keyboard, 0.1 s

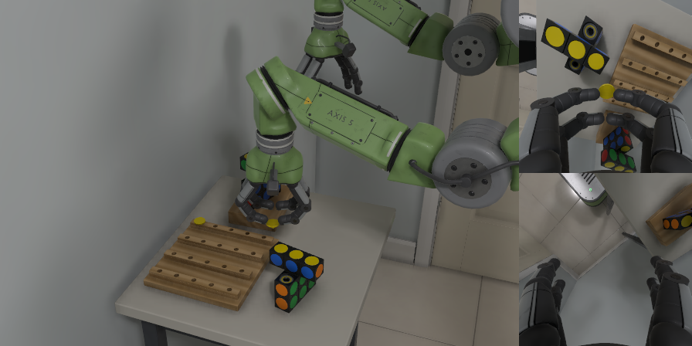R 132 552 1240, 0 100 0, -88 0 -48, 126, tips 18 -74 147, 18 74 147, -18 74 147, -18 -74 147. L 12 624 879, -1 100 7, -100 -2 8, 17, tips 18 17 131, 18 -15 131, -18 -9 128, -18 9 128. Base. Camera 1518, -1 52 86, 100 2 0

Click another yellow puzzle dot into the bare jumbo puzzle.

L> d17 f7 s9 e8 x15
